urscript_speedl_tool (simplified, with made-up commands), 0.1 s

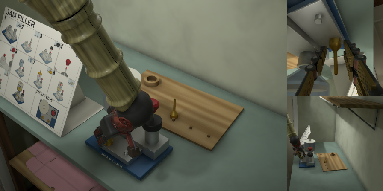R -103 740 763, -30 80 52, -87 0 -50, 38. Camera 810, 0 62 79, 100 0 0

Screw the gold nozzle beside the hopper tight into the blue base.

speedl(in_tool([0.008, -0.012, -0.005, -0.68, 0.05, -0.86]), a=5)
rq_move(185)
